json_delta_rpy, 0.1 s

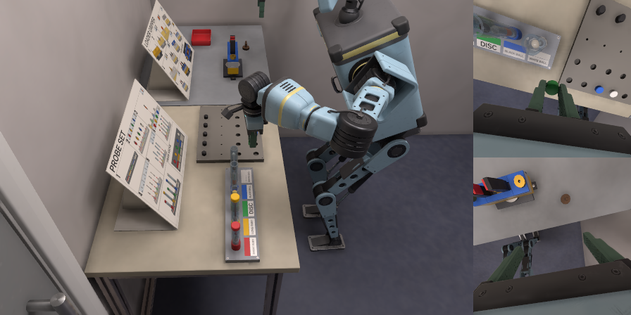R 380 -440 218, 0 0 -100, 0 -100 0, 110. L 452 343 122, 0 0 -100, 8 -100 0, 24. Base. Camera 516 1237 935, -1 -71 -70, -100 2 0

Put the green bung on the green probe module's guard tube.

{"left": {"position": {"x": 6.6, "y": 20.2, "z": 7.4}, "rotation": {"roll": -0.2, "pitch": 0.1, "yaw": 1.3}, "grip": 0.00}}
